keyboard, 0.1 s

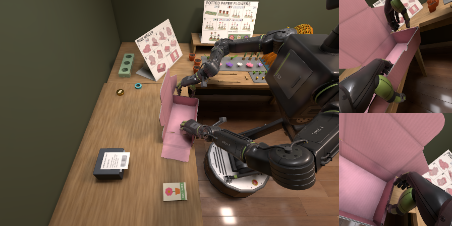R 112 663 691, -2 100 1, -96 -2 26, 59, tips 14 9 124, 21 83 126, 4 83 125, -12 84 122, -28 86 109. L 140 739 477, 2 98 19, 65 13 -75, 72, tips 15 -2 124, 21 -90 126, 4 -88 125, -13 -91 122, -28 -92 108. Base. Camera 1533, 2 77 63, 100 -2 0

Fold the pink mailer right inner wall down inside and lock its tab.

R> d1 f3 x1 L> d1 x15
